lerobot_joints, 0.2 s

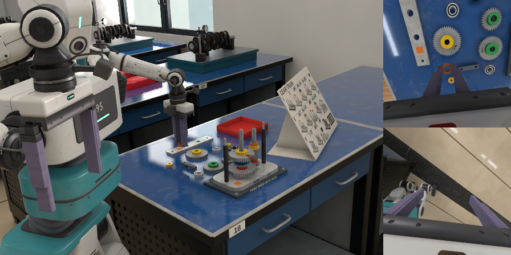R joints -3 121 33 101 -52 108 -153, 332 -385 398, 0 0 -100, 0 -100 0, 128. L joints 76 132 -95 121 -89 72 50, 137 559 76, 0 -1 -100, 88 -47 1, 27. Torso joints 357. Base. Camera 769 -944 731, -34 88 -34, 94 34 -6
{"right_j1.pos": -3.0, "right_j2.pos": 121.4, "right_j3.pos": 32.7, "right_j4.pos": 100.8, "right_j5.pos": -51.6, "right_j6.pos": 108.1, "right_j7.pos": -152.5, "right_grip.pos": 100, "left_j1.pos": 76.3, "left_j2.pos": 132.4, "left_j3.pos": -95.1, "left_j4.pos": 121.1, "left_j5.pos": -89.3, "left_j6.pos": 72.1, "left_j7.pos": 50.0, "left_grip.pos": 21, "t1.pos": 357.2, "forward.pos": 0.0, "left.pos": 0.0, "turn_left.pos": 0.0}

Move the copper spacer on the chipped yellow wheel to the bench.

{"right_j1.pos": -3.0, "right_j2.pos": 121.5, "right_j3.pos": 32.8, "right_j4.pos": 100.6, "right_j5.pos": -51.6, "right_j6.pos": 108.2, "right_j7.pos": -152.6, "right_grip.pos": 100, "left_j1.pos": 76.5, "left_j2.pos": 131.4, "left_j3.pos": -102.3, "left_j4.pos": 119.3, "left_j5.pos": -93.2, "left_j6.pos": 66.1, "left_j7.pos": 49.7, "left_grip.pos": 12, "t1.pos": 355.7, "forward.pos": -0.1, "left.pos": 0.0, "turn_left.pos": 0.0}
